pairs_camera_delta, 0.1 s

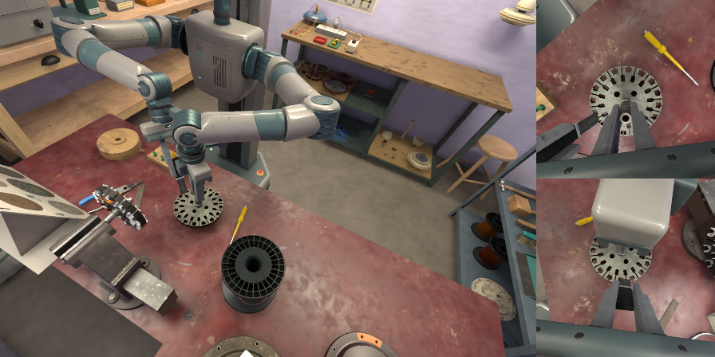R -289 -25 798, 8 88 47, -77 35 -52, 25. L -220 49 780, -13 65 75, 56 67 -49, 18. Base. Camera 747, 13 -65 -75

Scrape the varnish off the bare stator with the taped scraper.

R: position x=-3 y=+2 z=-1 rotation rx=+0.1 ry=-0.7 rz=-0.1 grip=-9 | L: position x=+1 y=+0 z=+0 rotation rx=-0.8 ry=+4.4 rz=+5.2 grip=-18 | base forward=+0 left=+0 turn_left=+0.0
